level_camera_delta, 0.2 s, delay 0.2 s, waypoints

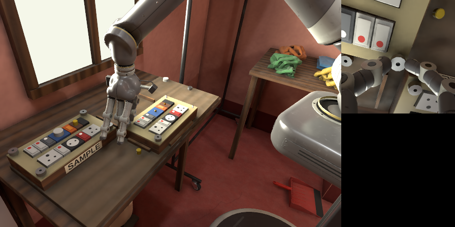R -117 474 639, 1 100 -2, -31 -1 -95, 18, tips 0 -22 175, 30 108 170, 0 20 177, -30 106 172. Camera 566, 4 57 82, 100 -7 0

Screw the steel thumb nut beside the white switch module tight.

R501499500503597505483t500508497i500490505m500487495r500500499
